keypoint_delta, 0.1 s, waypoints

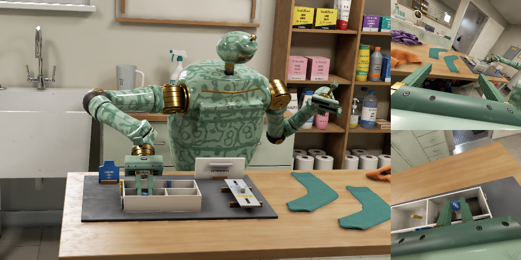R -113 599 1508, 12 66 -74, -99 1 -15, 20. L 541 473 2199, -21 7 -97, -96 -19 20, 110. Base. Camera 652, 1 26 97, 100 -5 0

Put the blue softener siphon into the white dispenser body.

R500508497483502499519502504 L500500497499500501499500500 B500500500
